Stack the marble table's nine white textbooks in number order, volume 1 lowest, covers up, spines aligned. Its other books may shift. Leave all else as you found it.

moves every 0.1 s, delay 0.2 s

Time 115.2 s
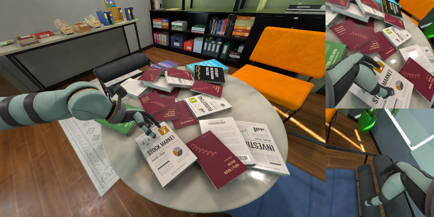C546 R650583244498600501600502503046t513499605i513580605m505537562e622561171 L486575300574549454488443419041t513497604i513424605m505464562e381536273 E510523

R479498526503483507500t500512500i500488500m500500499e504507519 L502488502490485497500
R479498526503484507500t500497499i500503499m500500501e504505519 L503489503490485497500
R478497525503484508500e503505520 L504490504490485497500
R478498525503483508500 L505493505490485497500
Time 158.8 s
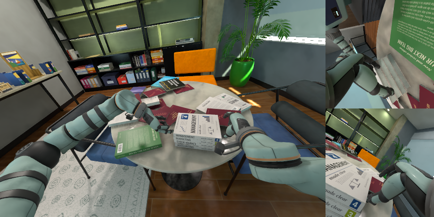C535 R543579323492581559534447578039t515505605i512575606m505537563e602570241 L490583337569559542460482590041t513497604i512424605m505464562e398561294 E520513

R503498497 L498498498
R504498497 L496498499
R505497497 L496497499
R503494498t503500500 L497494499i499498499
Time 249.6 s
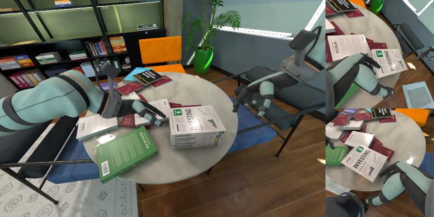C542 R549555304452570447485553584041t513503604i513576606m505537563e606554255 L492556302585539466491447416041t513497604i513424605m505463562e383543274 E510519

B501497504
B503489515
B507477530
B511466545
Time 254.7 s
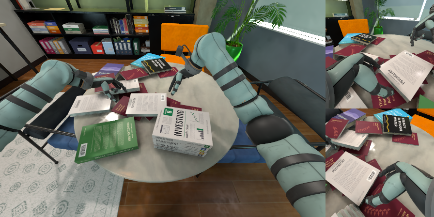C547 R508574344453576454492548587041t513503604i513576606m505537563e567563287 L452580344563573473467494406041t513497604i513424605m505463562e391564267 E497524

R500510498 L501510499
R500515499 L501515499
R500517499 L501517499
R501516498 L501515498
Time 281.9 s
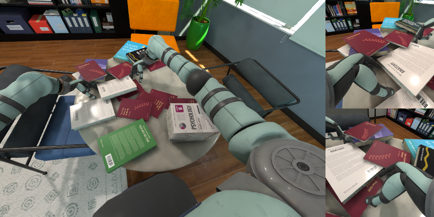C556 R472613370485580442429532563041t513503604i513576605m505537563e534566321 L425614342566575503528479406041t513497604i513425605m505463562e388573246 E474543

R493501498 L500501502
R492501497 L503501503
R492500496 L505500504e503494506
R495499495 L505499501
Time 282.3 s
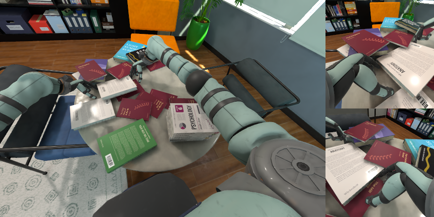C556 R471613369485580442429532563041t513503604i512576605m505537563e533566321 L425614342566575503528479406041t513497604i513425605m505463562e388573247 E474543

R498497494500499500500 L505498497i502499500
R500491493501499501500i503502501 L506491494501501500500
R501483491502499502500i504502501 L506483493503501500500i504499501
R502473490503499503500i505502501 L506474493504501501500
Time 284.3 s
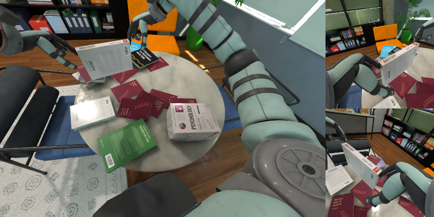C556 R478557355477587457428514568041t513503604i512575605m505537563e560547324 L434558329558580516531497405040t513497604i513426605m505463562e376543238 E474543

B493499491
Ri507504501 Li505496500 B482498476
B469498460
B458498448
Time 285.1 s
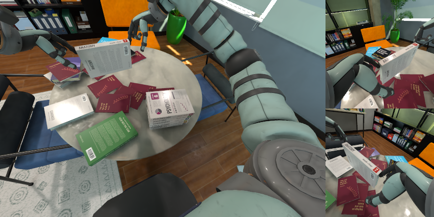C556 R478557354477588457428514568041t513503604i512576606m505537563e561546324 L434558329558580517531497405042t513497604i512423605m505463562e375543237 E474543

Li506499501 B462498451
Li506500501 B472498464
B485498480
hold
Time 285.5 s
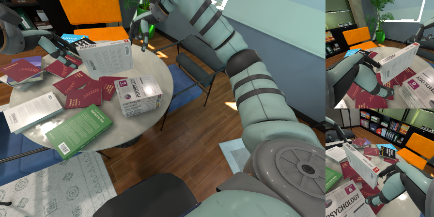C556 R480558355477587457428515568040t513503604i513575606m505537563e565546323 L436559329558580516531497405042t513497604i512423606m505463562e379542238 E474543

Ri507505499 Li506499500
hold
Ri507506499
Ri507505500
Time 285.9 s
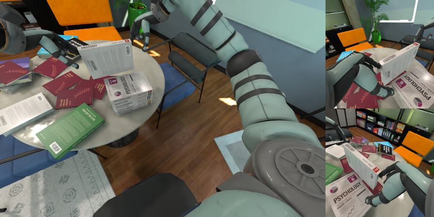C557 R480558355477587457428515568040t513503604i513575605m505537563e565546323 L436559329558580516531497405041t513497604i512425606m505463562e379542238 E474543

hold
hold
Ri507504501 Li507497500
hold
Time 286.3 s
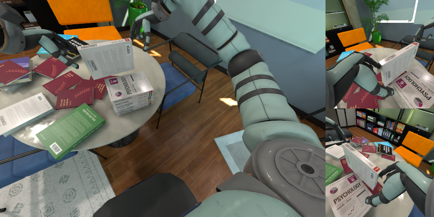C556 R481557354477587457428514568041t513503604i513576605m505537563e566546323 L437558328558580517531497405040t513497604i512425606m505463562e379541238 E474543

hold
hold
Ri507503500
Li506497500 E513495
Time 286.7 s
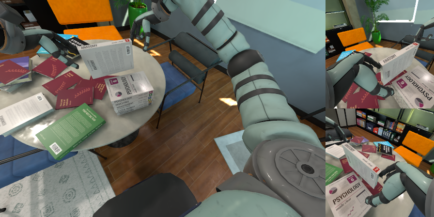C557 R481557354477587457428515568041t513503604i513576606m505537563e566546322 L437558328558580516531497405040t513497604i513425605m505463562e380541237 E474543

E539483
E572469
E597457
E606454
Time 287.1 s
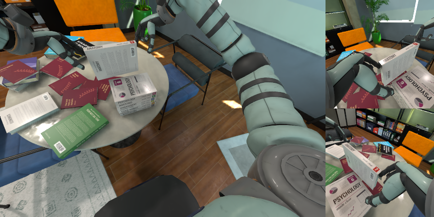C556 R488557354475587458432515572041t513503604i513575606m505537563e571546318 L443559331559580513526497403041t513497604i513424605m505463562e380542244 E477541

E593459
Ri506505500 E562473
Li506498501
hold
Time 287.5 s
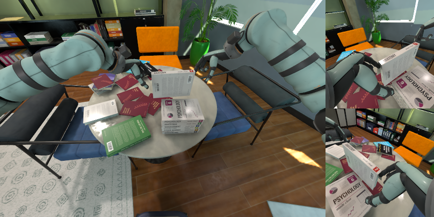C547 R540560344460587472466515593041t513503604i513575606m505537563e601549278 L489561341559580489485497401041t513497604i513424605m505463562e397544286 E502531

hold
hold
Li506499500
hold
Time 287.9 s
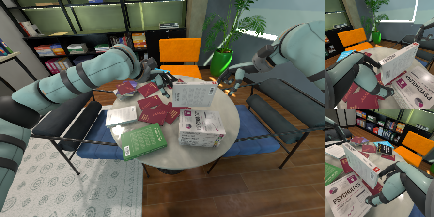C544 R552561338458587476476515596041t513503604i513576606m505537563e606550266 L501562341558580482475497403041t513497604i513424606m505463562e404545295 E508528

hold
R499497494i506504499 L508497494500503499500
R503496488500500501500 L513496491500504499500
R508497483500502501500 L518497488500506499500
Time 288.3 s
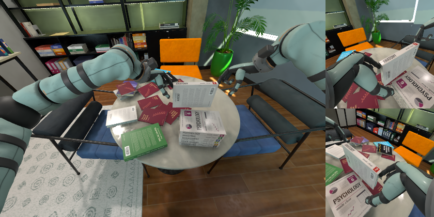C544 R552561338458587476476515596041t513503604i513576606m505537563e607550265 L501562341558580482474497403040t513497604i513425605m505463562e404545295 E508528

R512500480501502501500i506504500 L521500486500507499500i506497500
R509505483500501501500 L518505488500506499500
R504509488500500501500 L513510491i506496500
R500511492i506503501 L507512493500503499500i506495501
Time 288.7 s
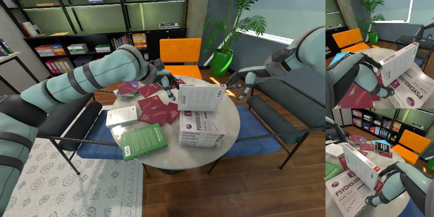C544 R558562332456588479482514597041t513503604i513576605m505537563e612550259 L507563337557580479469497405040t513497604i513426605m505463562e407546297 E508528

R499510494 L502510494
R497507491 L500508490
R495506486 L501507485
R494504479i505501500 L501504479i504500500
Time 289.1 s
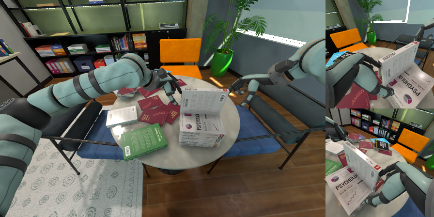C544 R560566329456587480483514598042t513503604i514577605m505537563e616553255 L508567335557579479468497405042t513497604i514422606m505463562e408549298 E508528

R493503474 L500503473i503501500
R493504471i504502500 L500505468i503501500
R493507469 L499508466i503500500
R493511470i503504500 L499513469i503500500
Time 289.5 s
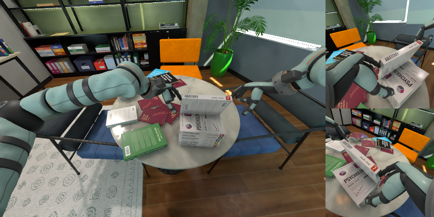C544 R559569320456588480483513598041t513503604i514575605m505537563e620553248 L507569326557579479468498405041t513497604i514423605m505463562e404549296 E508528

R494516474 L499517473i503499500
R495522483 L500523482i502499500
R496525492i503503500 L501526491
R497524499 L502525498
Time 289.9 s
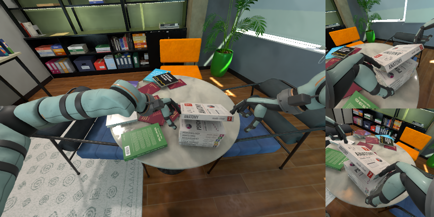C544 R557575309456588480482514598041t513503604i514576605m505537563e624553238 L506576315557579479468498405041t513497604i514425605m505463562e400551294 E508528

R498521504e496519505 L502522503
R498517504i503503500e496518505 L502517503i503498501
R498512502 L502513501
R498506500i503502500 L501508500
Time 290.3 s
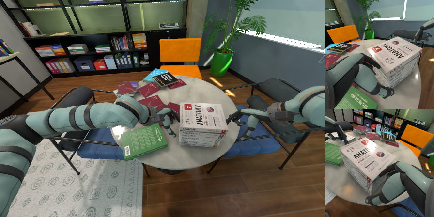C544 R557586309456587479482514597041t513503604i513576605m505537563e625558236 L506587315557579478467497406040t513497604i513425605m505463562e400559293 E508528

R498505499 L500506499i502497500
R499505500
R500505500i502502500 L501504500
Ri501502500
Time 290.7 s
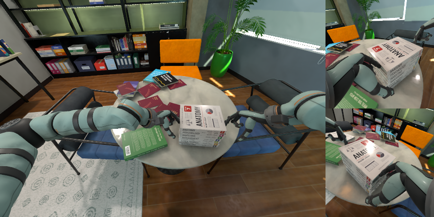C543 R558588310456587480482513598041t513503604i514576605m505537563e625561237 L506590316557579479467498406041t513497604i515424606m505463562e400562293 E508528

hold
hold
R498504500 L503503500
R497503501i499502500 L504503501i499498499
R498503502 L504503501i498498499
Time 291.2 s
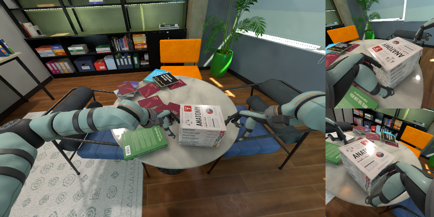C543 R558588311455587481482512598041t513503604i515576605m505537563e625562237 L506590316557579479467499406041t513497604i515424606m505463562e400562293 E508528

R499504502i498503500 L503503501
R502504500i498505500 L500503501i498496500
R505504499 L497503501i498495500
R506503499i497505500 L495502500i497496500
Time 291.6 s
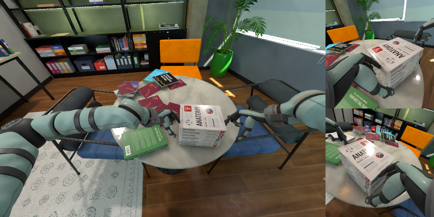C543 R558588311455587481482512598040t513503604i515573606m505537563e624562238 L506590317557579479467499406040t513497604i514426605m505463562e400562293 E508528

R505500499i498502499 L496500500
R502492498i500498500 L497493498i500502500
R500487497 L498488497
R500482497i501498500 L497482498
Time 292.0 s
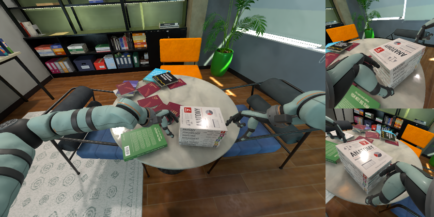C544 R560589310455587479481514597042t513503604i512578605m505537563e624561235 L504590316557579477466497406042t513497604i511422605m505463562e398561291 E508528

R502477499 L497477500
R504476499 L496477500
R504479499 L495480500
R502487499 L496487499
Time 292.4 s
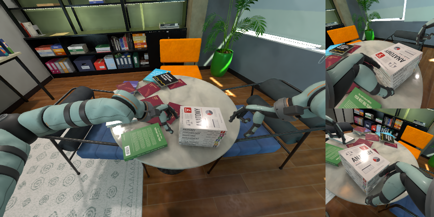C544 R561581310456587479481514597041t513503604i513576605m505537563e625557236 L504582317557579477466497406041t513497604i512424605m505463562e398557292 E508528

hold
hold
hold
hold
hold
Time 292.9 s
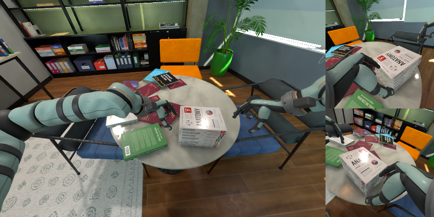C544 R562577310456587479481514597041t513503604i513576605m505537563e625554236 L502578317557579477466497406041t513497604i512424605m505463562e397553292 E508528

R500498497 L500497498
R500497496 L500497497
hold
hold
hold
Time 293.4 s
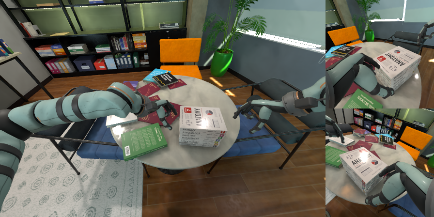C544 R562576309456587479481514597041t513503604i513576605m505537563e625553235 L503578316557579477466497406041t513497604i512424605m505463562e397553292 E508528

B500500502
B503499512
B506498528
B510498543
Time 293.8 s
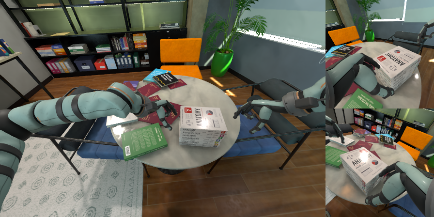C544 R562576309456587479481514597041t513503604i513576605m505537563e626553235 L503578316557579477466497406041t513497604i512424605m505463562e397553292 E508528

B513498554
B514498562
B515498567
B515498568
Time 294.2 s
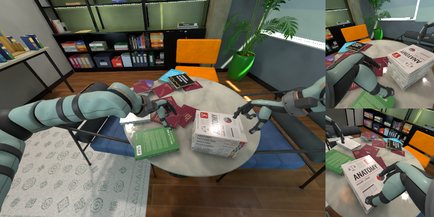C544 R562577310456587479481514597041t513503604i513576605m505537563e626554232 L503578316557579477466497406041t513497604i512424605m505463562e398553293 E508528

L495501503 B514499564
B513500555
B510499543
B506498528
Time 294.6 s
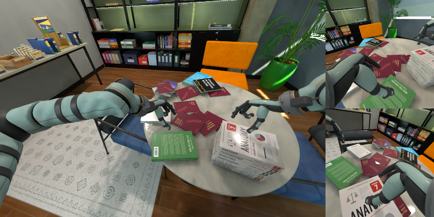C543 R560577311456587479481513597041t513503604i513576605m505537563e623555236 L501577318556579478466498406041t513497604i512424605m505463562e395554295 E508528

B503498512
hold
hold
hold
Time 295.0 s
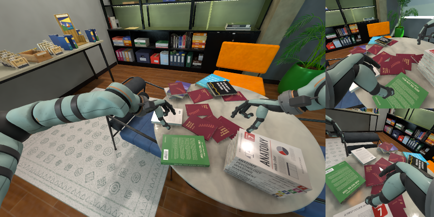C543 R560577311456587479481514597041t513503604i513576605m505537563e623555240 L501578318557579477466497406041t513497604i512424605m505463562e393554294 E508528

hold
E499500
E484503
E455508
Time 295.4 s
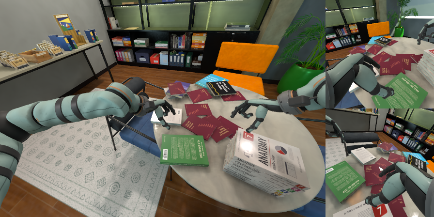C543 R560577312456587479481514597041t513503604i513576605m505537563e622555241 L501578318557579477466497406041t513497604i512424605m505463562e393554294 E508528

E423514
E401518
E398519
E416516
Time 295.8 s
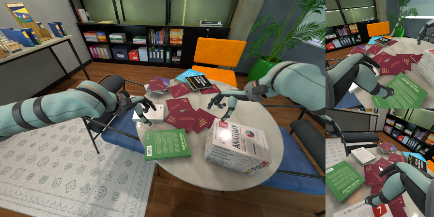C546 R541576323461587470462514591041t513503604i513576605m505537563e616554267 L481577318560579489486497401041t513497604i512424605m505463562e381553272 E496530

E448510
hold
hold
hold
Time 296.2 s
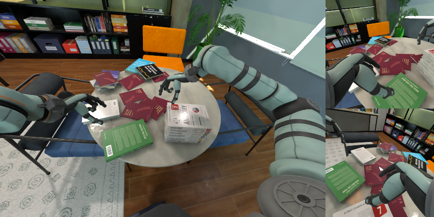C548 R507575333473587459434514574041t513503604i513576605m505537563e596554304 L452576309560579509519497402041t513497604i512424605m505463562e372553233 E476534

hold
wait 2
R492503503499501499500 L493504503
R485507506498502499500 L486508507499501499500
R476511510497503498500 L477513512
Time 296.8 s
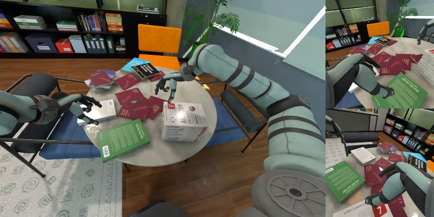C548 R505575334473587459433514573041t513503604i513576605m505537563e595554306 L451576308560579510521497402041t513497604i512424605m505463562e372553231 E475534

R468516513496503498500 L470517516499502498500
R462519516495504498500 L464520519498503498500
R459521517495505497500 L461522520498503498500
R457521517495506497500 L461523520498503498500
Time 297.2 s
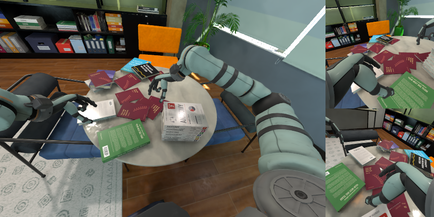C548 R495580337474586456436519574041t513503604i513576605m505537563e585558312 L442581313562578508518496402041t513497604i512424605m505463562e371555228 E475534

R457521518495506497500 L460523520498503499500
R458522518495505497500 L460523521498502499500
R458522518495505497500 L461523521498502498500
R458522518494506497500 L461524521498502498500
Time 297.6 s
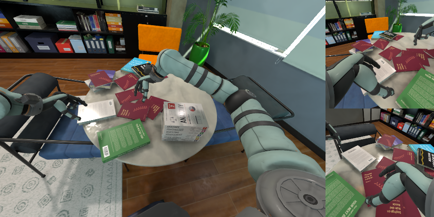C548 R478589345475583450443529577041t513503604i513576605m505537563e566563318 L425591321564577502513492401041t513497604i512424605m505463562e372561228 E475534

R458521517495506497500 L460523521498502499500
R461520516496505498500 L463521520498502500500
R465518515496505498500 L468519517499502500500
R474514512497504498500 L476515513499502500500
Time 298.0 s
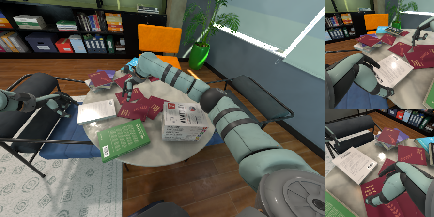C548 R460598352475579444450539577041t513503604i513576605m505537563e543565320 L409601330567574497509488401041t513497604i512424605m505463562e378568235 E475534

R482509508 L483509509499501500500
R490505504500501500500 L491505505
R496502502500501500500
L498501502
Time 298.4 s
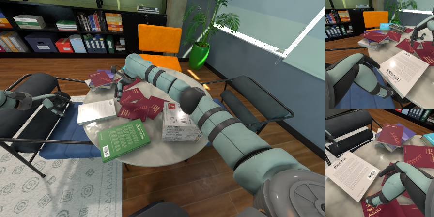C548 R449604356474577441455544578041t513503604i513576605m505537563e526563317 L398607335568573494506486401041t513497604i512424605m505463562e385570245 E475534

hold
hold
hold
hold
R498501502
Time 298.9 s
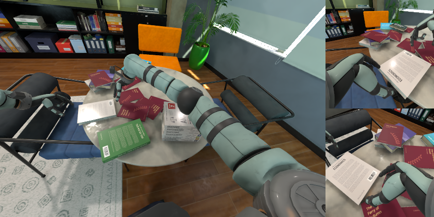C548 R448604356474577442455544578041t513503604i513576605m505537563e525563316 L398607336567574494506486401041t513497604i512424605m505463562e385570245 E475534

R497502503 L496503502
R496503503 L496503503
L497502503
hold
hold
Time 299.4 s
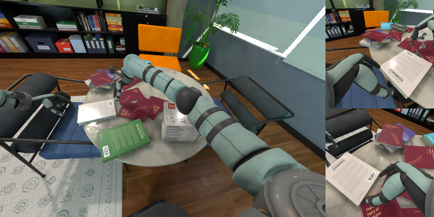C548 R447605357474577441455544578041t513503604i513576605m505537563e523563316 L397608336567574494506486401041t513497604i512424605m505463562e386570246 E475534

R500505500 L501506499
R502511498 L503511498
R501517499 L502517500
R499520500 L500521501
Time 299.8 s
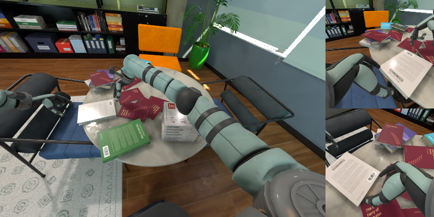C548 R448606357474577442455544578041t513503604i513576605m505537563e524564316 L397609336567574494506486401041t513497604i512424605m505463562e386570246 E475534

R498518501 L498519501
R498514502 L497514501
R498509501 L498509502
R498506500 L499506502
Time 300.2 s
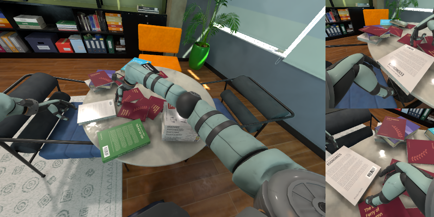C548 R448613356474577441455544578041t513503604i513576605m505537563e524568315 L398616335567574494506486401041t513497604i512424605m505463562e388574246 E475534

R495504500 L502504503
R492502499 L504502504
R491501498 L505501504
R491500499 L505501504
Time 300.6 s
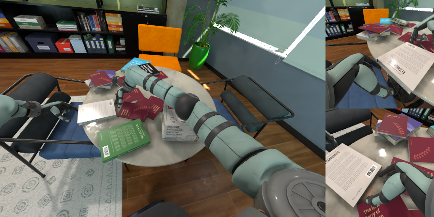C548 R448616356473577441455544578041t513503604i513575605m505537563e523569314 L399619336567574494506486401041t513497604i512424605m505463562e389575247 E475534

R493498499i500501500 L504499503i501500500
R495494499500500500500 L503495501
R497484497 L502485499
R498475494i504500501 L503476497i504498500
